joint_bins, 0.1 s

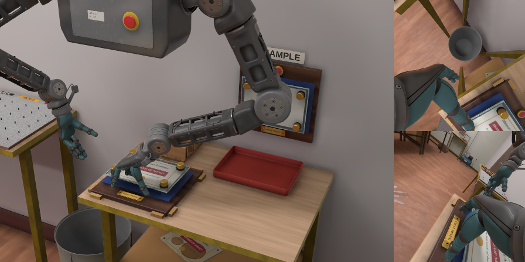R joints 9 33 -108 104 -17 -35 26, -23 10 55, 0 0 -100, 1 100 0, 96, tips 15 -12 123, 24 105 125, 6 106 125, -10 40 66. L joints -58 44 -8 114 50 -42 97, 89 241 94, 0 -87 -50, 0 -50 87, 96, tips 15 12 123, 24 -106 124, 6 -106 125, -10 -41 66. Torso joints 612. Base. Camera -1231 -764 1025, 80 36 -47, 42 -91 1

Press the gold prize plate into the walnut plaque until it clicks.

128 129 128 131 129 126 127 255 128 128 128 128 128 128 128 128 128 128 128 128 128 128 128 128 128 128 128 255 128 128 128 128 128 128 128 128 128 128 128 128 128 128 128 128
